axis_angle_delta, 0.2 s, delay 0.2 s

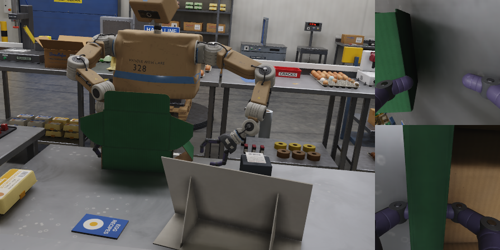R 409 -109 16, -1 6 -100, -12 99 6, 4, tips 0 -20 130, 0 1 129. L 356 311 49, 8 -76 -64, -8 64 -76, 56, tips 0 37 135, 0 -36 136. Base. Camera 1950 437 693, -95 -13 -30, -15 99 6

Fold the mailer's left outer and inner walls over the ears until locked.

right position: -0.2 0.2 -0.3; rotation: 0.84 0.47 0.26 0.5; gripper: 0.0; thumb: 0.0 1.5 -0.8; index: 0.0 -1.8 -1.3
left position: 0.5 -4.2 -0.2; rotation: -1.00 -0.06 -0.01 5.3; gripper: 6.8; thumb: 0.0 0.6 0.8; index: 0.0 -0.6 0.8
base: 0.0 0.0 0.0
